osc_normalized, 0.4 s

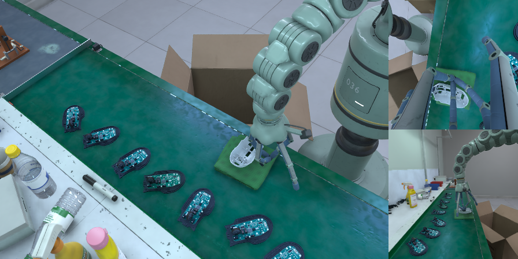R 512 48 839, -14 -1 -99, 93 -35 -13, 2, tips 0 -4 188, 109 -35 186, 5 6 190, -6 8 190, -109 -35 186. Camera 911 446 1657, -25 -58 -78, -87 49 -8

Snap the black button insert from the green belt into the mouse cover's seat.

[-0.083, 0.356, -0.107, -0.025, 0.023, -0.304, 1.00, 0.000, 0.000, 0.000, 0.000, 0.000, 0.000, 0.000, 0.000, 0.000, 0.000, 0.000, 0.000, 0.000, 0.000, 0.000]
